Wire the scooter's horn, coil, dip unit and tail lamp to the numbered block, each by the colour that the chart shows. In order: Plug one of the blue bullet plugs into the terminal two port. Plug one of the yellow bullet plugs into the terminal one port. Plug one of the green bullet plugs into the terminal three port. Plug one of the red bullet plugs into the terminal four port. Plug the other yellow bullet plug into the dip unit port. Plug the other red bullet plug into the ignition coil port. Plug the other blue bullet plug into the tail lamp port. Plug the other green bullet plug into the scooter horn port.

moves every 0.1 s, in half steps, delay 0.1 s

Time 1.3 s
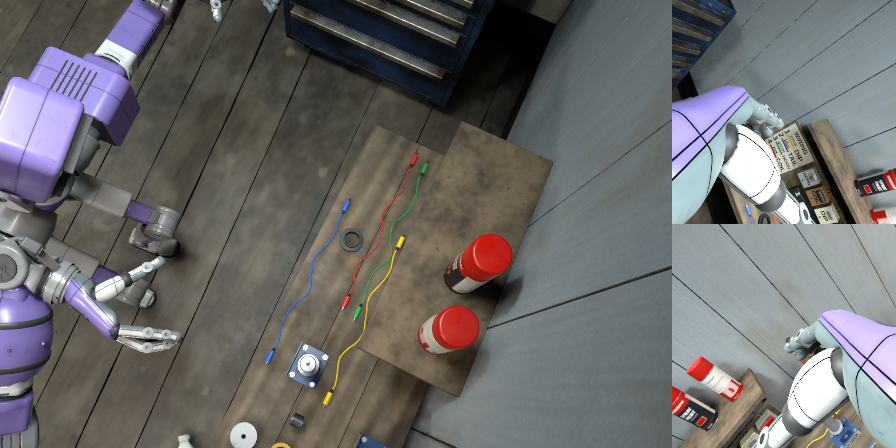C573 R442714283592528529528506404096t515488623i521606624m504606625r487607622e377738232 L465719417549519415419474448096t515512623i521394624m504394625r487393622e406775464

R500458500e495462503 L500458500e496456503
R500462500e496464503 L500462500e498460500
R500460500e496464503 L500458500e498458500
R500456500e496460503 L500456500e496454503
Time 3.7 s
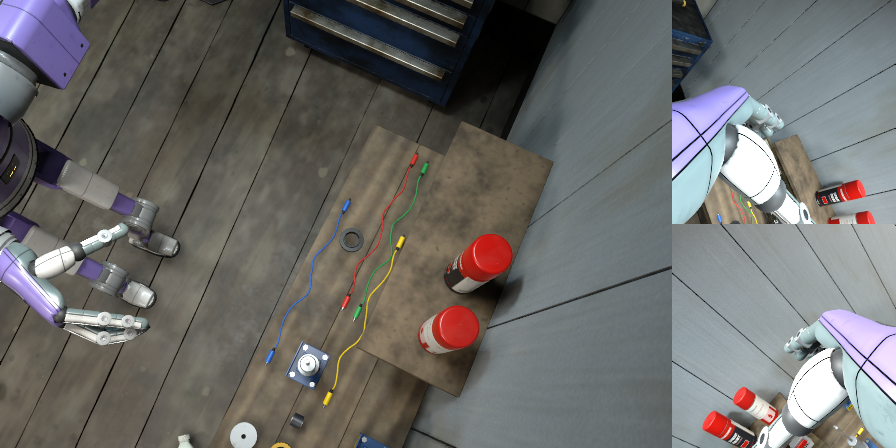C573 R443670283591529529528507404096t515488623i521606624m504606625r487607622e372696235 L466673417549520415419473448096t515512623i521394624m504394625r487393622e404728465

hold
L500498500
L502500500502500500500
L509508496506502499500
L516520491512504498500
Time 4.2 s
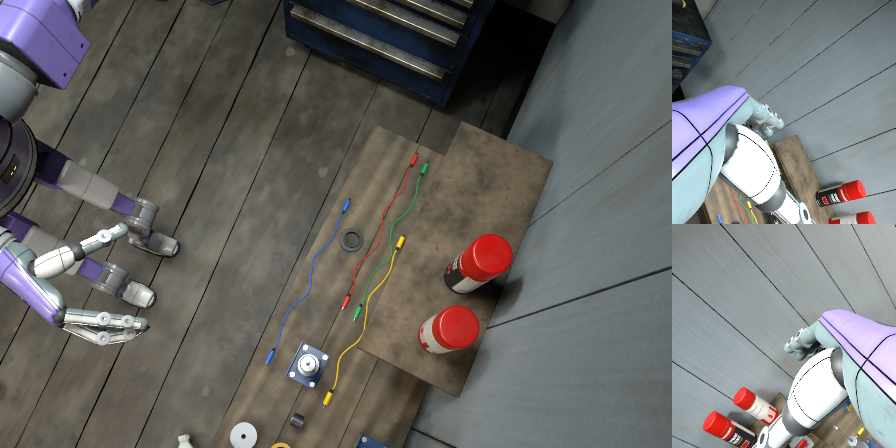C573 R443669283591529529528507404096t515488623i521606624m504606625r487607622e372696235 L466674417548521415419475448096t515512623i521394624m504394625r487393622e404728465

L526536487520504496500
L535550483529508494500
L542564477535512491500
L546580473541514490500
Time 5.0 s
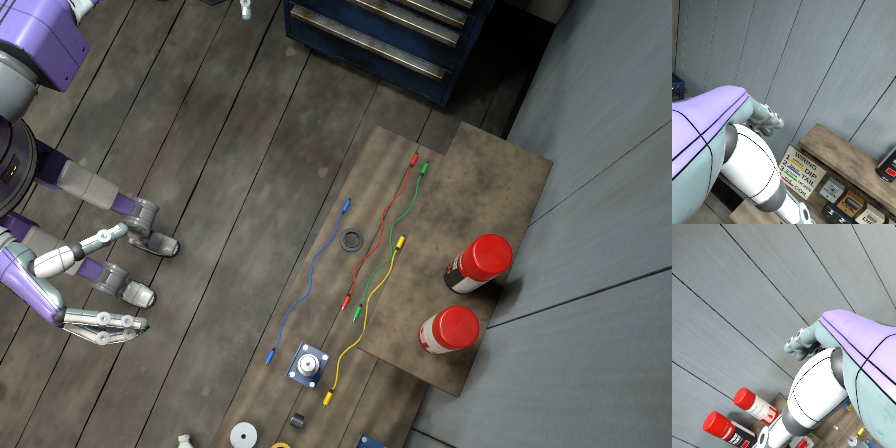C573 R443669283591529529528507404096t515488623i521606624m504606625r487607622e372696235 L483711406537564433408516465096t515512623i521394624m504394625r487393622e402739462

L520642466566534483500
L510652466570538482500
L498650468572542482500e471534496
L486650472573546479500e466534494
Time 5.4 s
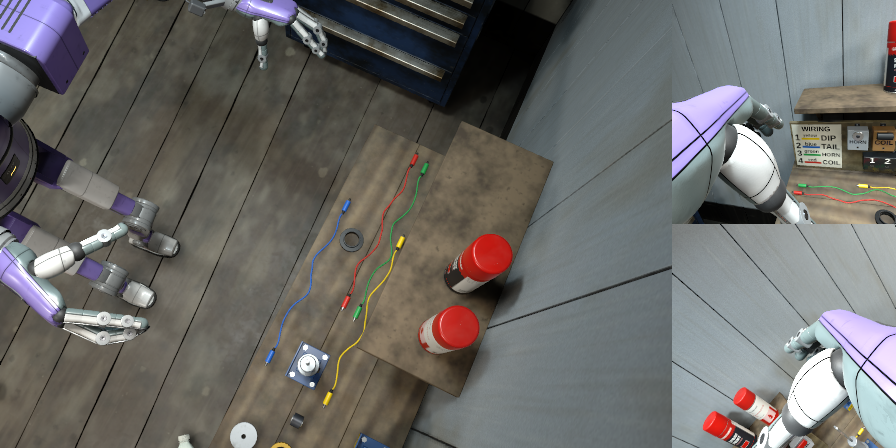C573 R443669283591529529528507404096t515488623i521606624m504606625r487607622e372696235 L485744400532588464407537507096t515512623i521394624m504394625r487393622e396747461

L475642476571548478500e462530495
L463636479569552478500e459524498
L457626480567552479500e459520500
L449618481563554477500e459516500
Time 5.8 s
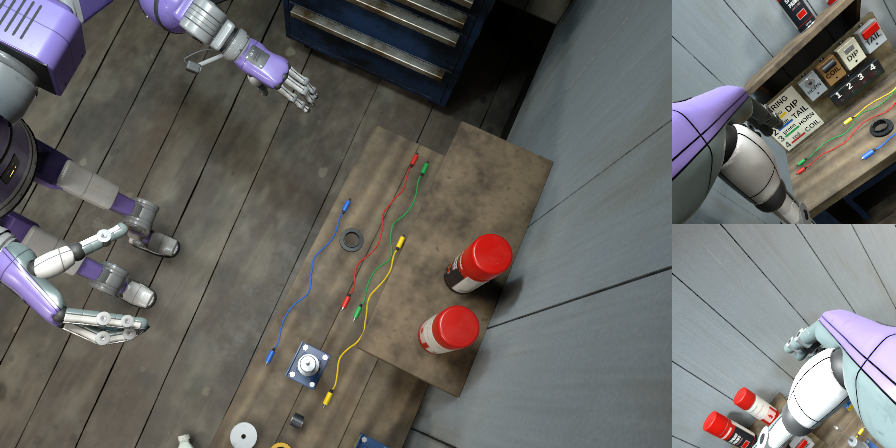C573 R443669283591529529528507404096t515488623i521606624m504606625r487607622e372696235 L478774396540591499427533560096t515512623i521394624m504394625r487393622e387753461

L446602482557552479500e460512502
L441594479553552479500e459510500
L443574479543548479500e463506499
L443566479539546480500e465502501
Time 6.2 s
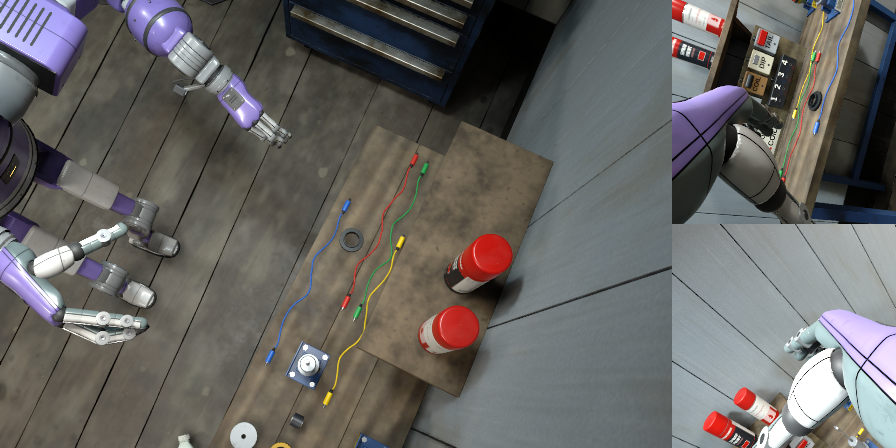C573 R443669283591529529528506404096t515488623i521606624m504606625r487607622e372696235 L466794392558580514460513591096t515512623i521394624m504394625r487393622e378756461

L445554480533540483500e470502502
L451542481527534484500e474500501
L460532483520528488500e480498502
L469522488515522491500e484498501
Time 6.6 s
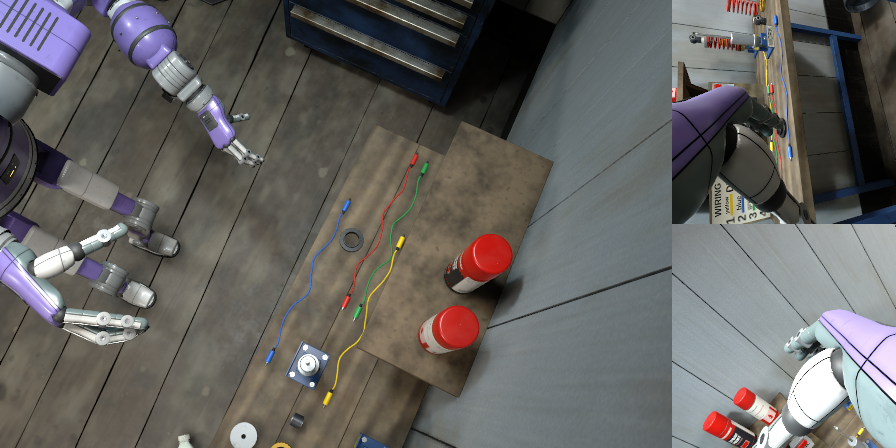C573 R443669283591529529528506404096t515488623i521606624m504606625r487607622e372696235 L456803388571569513486496599096t515512623i521394624m504394625r487393622e372756461

L478514492509514494500e490498502
L489506496505508497500e496498501
hold
L500502500
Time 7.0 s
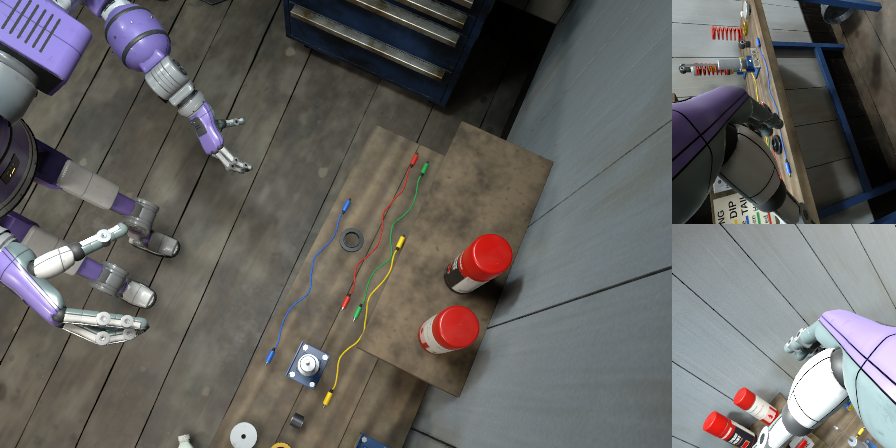C573 R443669283591529529528506404096t515488623i521606624m504606625r487607622e372696235 L453805387574567511493491599096t515512623i521394624m504394625r487393622e371756461

hold
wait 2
Li499500500m500510500r500504501
Li497500500m500534493r500524499
Li495500500m501555471r501558481
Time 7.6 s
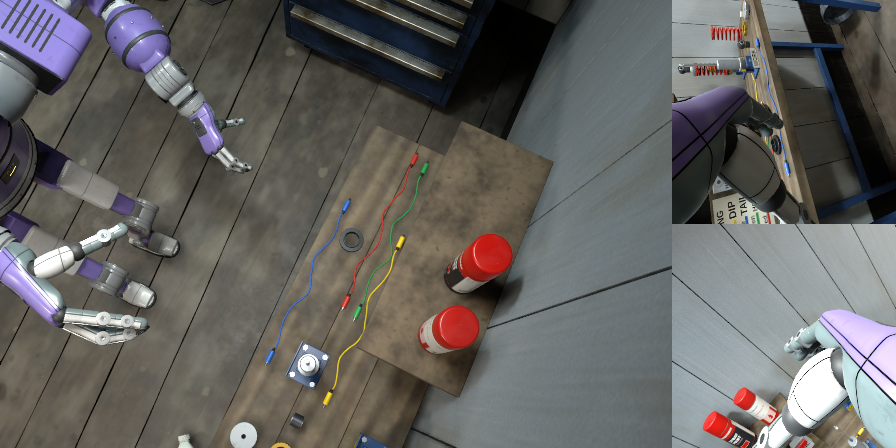C573 R443669283591529529528507404096t515488623i521606624m504606625r487607622e372696235 L453805387574567511493491599096t515512623i521394624m504400625r488396622e371756461

Li495500500m502548457r502559455
Lm502526462r503537450
Lm501507480
Lm500502493r501500486
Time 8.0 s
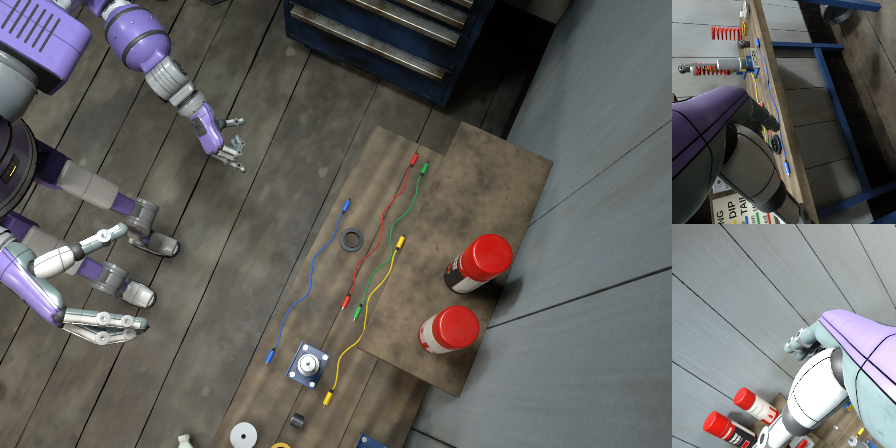C573 R443669283591529529528506404096t515488623i521606624m504606625r487607622e372696235 L453805387574567511493491599072t515512623i515395624m506456581r490460575e371756461

Lm500501495r500500495
Lm500500496r500500497
hold
hold
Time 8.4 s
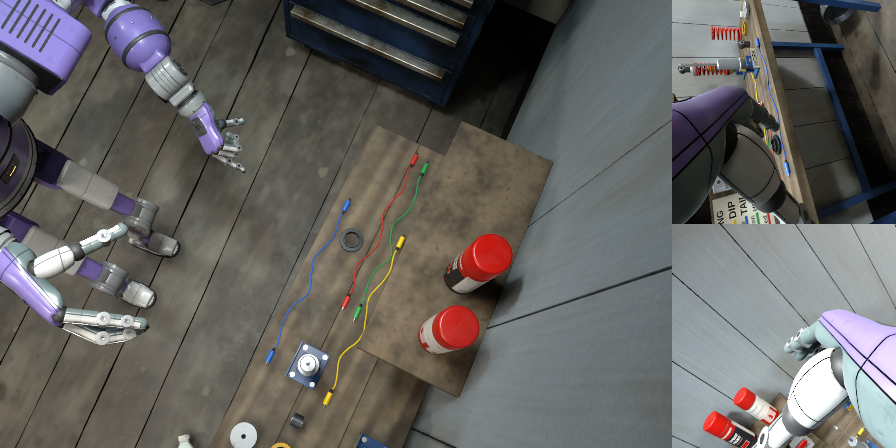C573 R443669283591529529528506404096t515488623i521606624m504606625r487607622e372696235 L453805387574567511493491599072t515512623i515395624m506456574r490460566e371756461

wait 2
R500504502500498502500
R505512507503496504500
R509522513505490507500
R512534518508486511500
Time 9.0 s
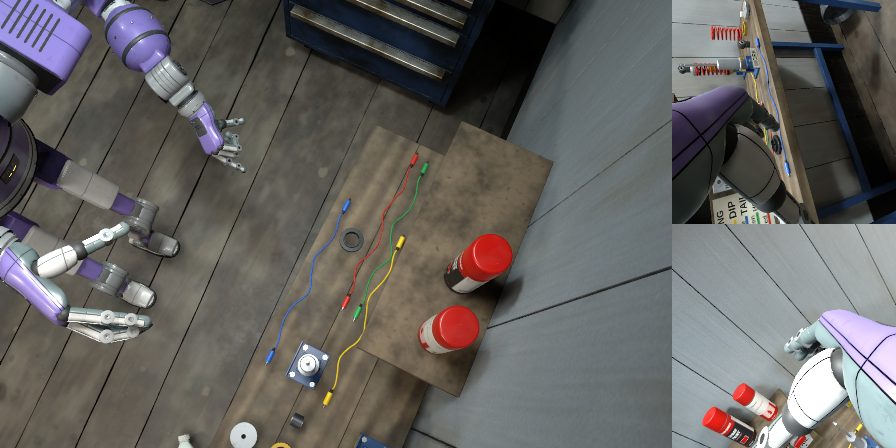C573 R444672285589531533532509406096t515488623i521606624m504606625r487607622e373697235 L453805387574567511493491599072t515512623i515395624m506456574r490460566e371756461

R512542522511482512500
R514552530513478514500
R512560538518474517500
R509566545522470520500
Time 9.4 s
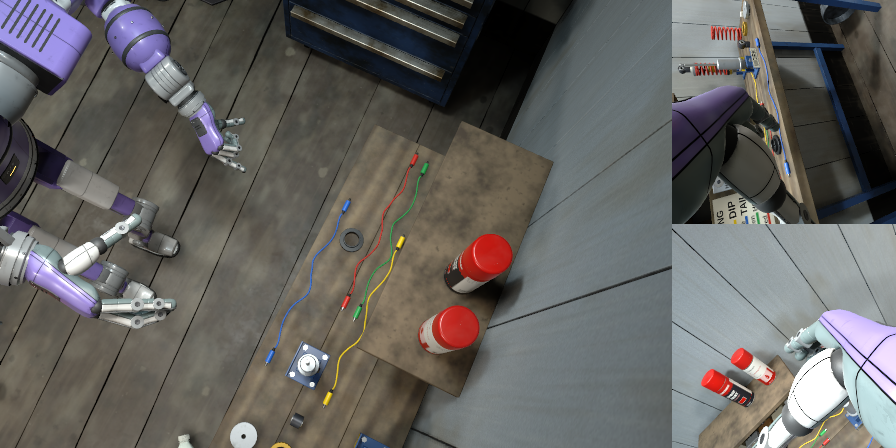C573 R446683292579536550544523413096t515488623i521606624m504606625r487607622e373704234 L453805387574567511493491599072t515512623i515395624m506456574r490460566e371756461

R504570550527468523500
R496570554531466524500
R489570559538464525500
R481566561544464526500
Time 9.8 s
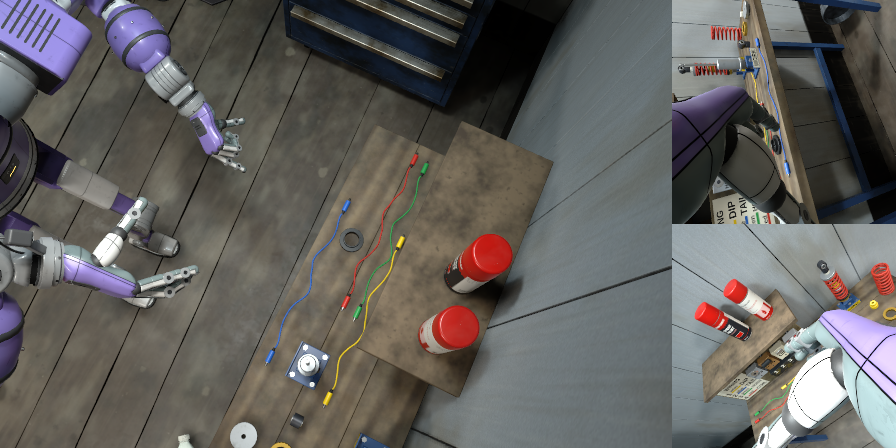C573 R445699305556533576557551436096t515488623i521606624m504606625r487607622e373715233 L453805387574567511493491599072t515512623i515395624m506456574r490460566e371756461

R473558560548464527500
R467548561556466528500
R464534554560470527500
R462522546565474528500
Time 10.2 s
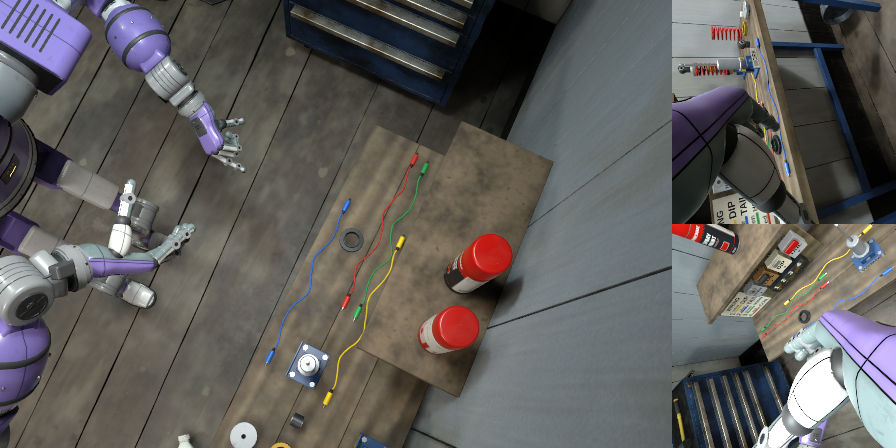C573 R437708319531506595555580477096t515488623i521606624m504606625r487607622e369730233 L453805387574567511493491599072t515512623i515395624m506456574r490460566e371756461

R464510536571478531500
R469498520578484532500
R478490504580490533500e451570512
R489486486578496534500e447560510
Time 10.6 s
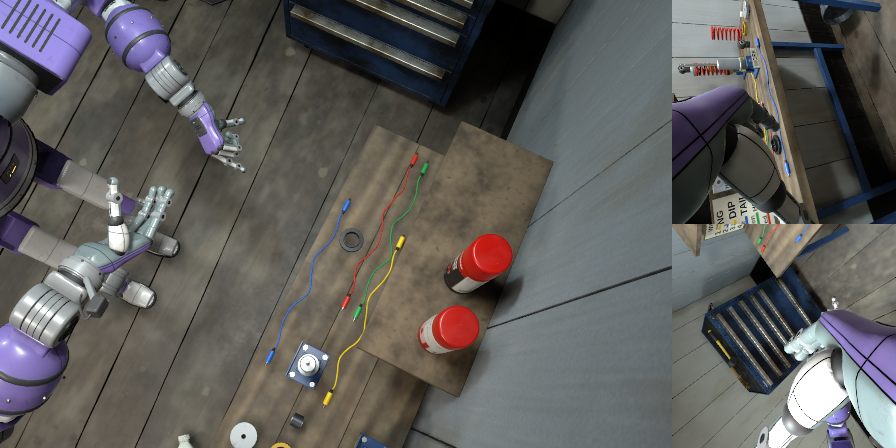C573 R430706323524459588534588532096t515488623i521606624m504606625r487607622e361746235 L453805387574567511493491599072t515512623i515395624m506456574r490460566e371756461

R502488467580504535500e440560514
R512496449579510537500e436554517
R521510433580516541500e432548519
R529526421576522544500e431542520 L500500500
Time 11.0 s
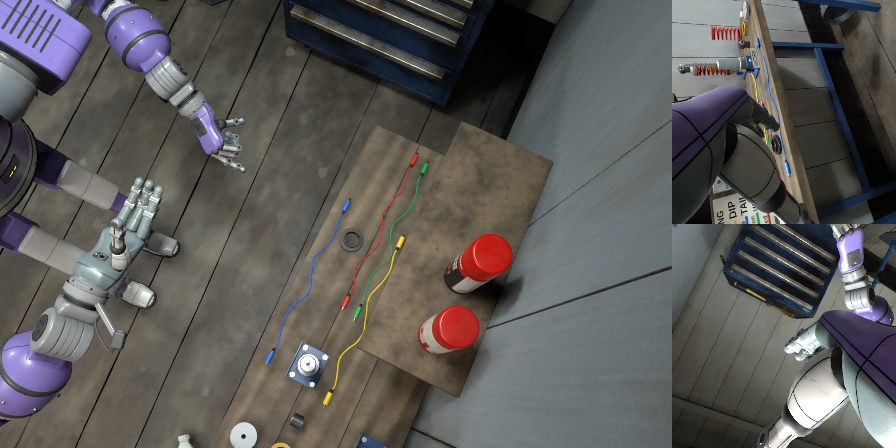C573 R433704311546426549516561577096t515488623i521606624m504606625r487607622e347757239 L453805387574567511493491599072t515512623i515395624m506456574r490460566e371756461

R533546410573526549500e429536522
R534568404569530550500e427528523
R528588405563532551500
R518606407558534554500
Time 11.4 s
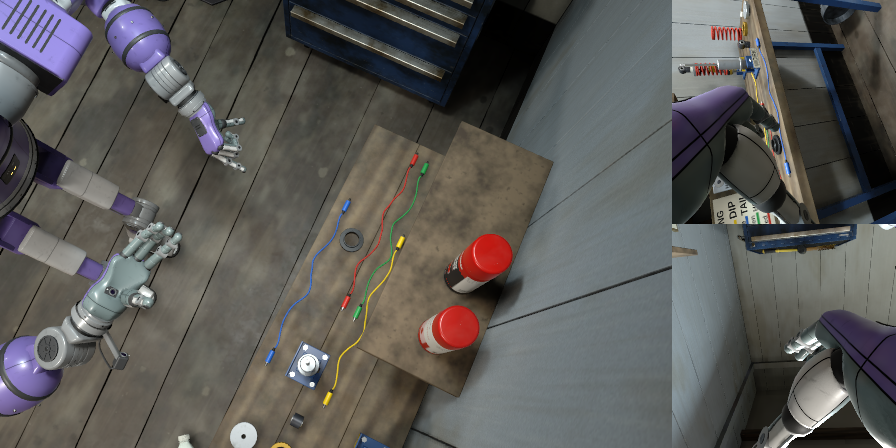C573 R441719289578437498519521596096t515488623i521606624m504606625r487607622e331763243 L453805387574567511493491599072t515512623i515395624m506456574r490460566e371756461

R507622411554536559500
R492632420548534558500
R478638429544532557500e436494517
R466640440539532555500e441494520
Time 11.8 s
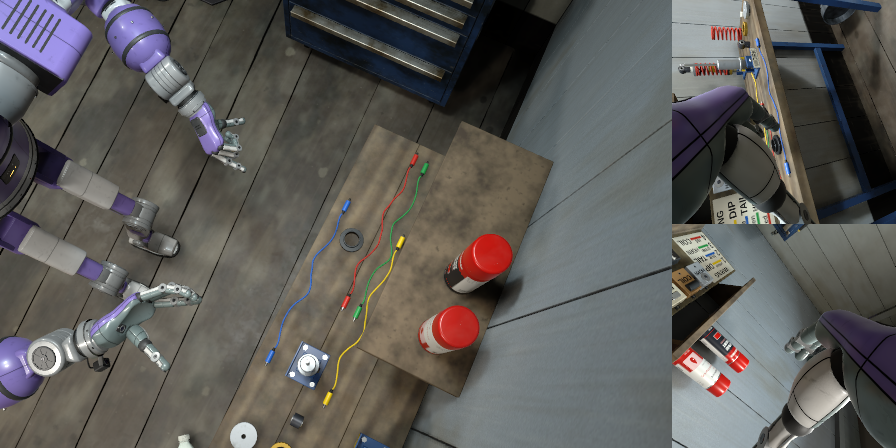C573 R441749269590483460540498592096t515488623i521606624m504606625r487607622e316763247 L453805387574567511493491599072t515512623i515395624m506456574r490460566e371756461

R454634454535528554500e448490516
R444630464531526553500e452486514
R437620472526524550500e457484510
R435606480523520546500e461484510
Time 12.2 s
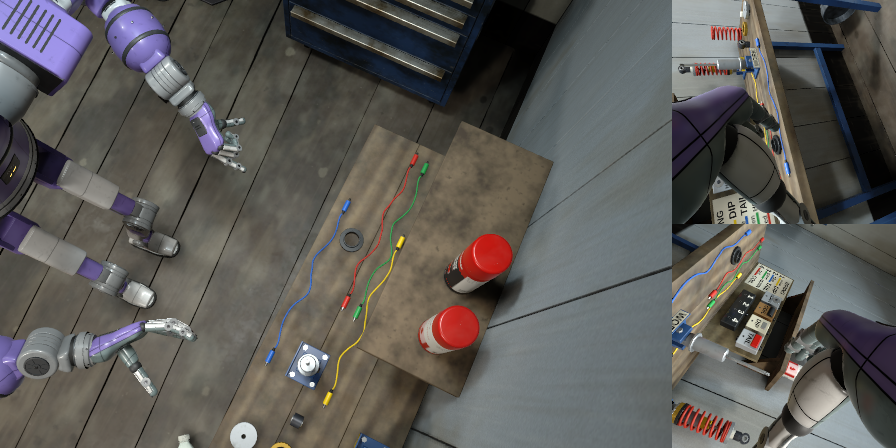C573 R429779260579528445558497581096t515488623i521606624m504606625r487607622e305760250 L453805387574567511493491599072t515512623i515395624m506456574r490460566e371756461

R435594488523518542500e467484509
R438578494518516537500e473484507
R442566497515512534500e477486507
R449552498512510528500e481488506
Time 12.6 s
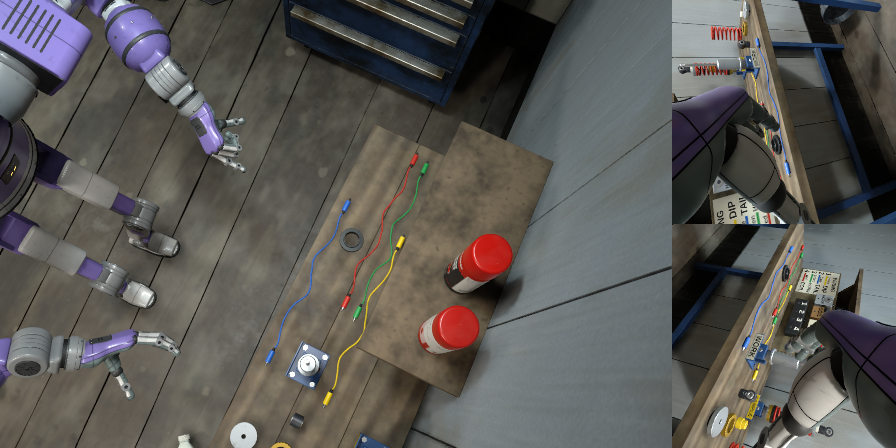C573 R414798258560556443567504574096t515488623i521606624m504606625r487607622e299757252 L453805387574567511493491599072t515512623i515395624m506456574r490460566e371756461

R457540500511508522500e484490503
R470528502507506515500
R482518502504504509500
R492506502
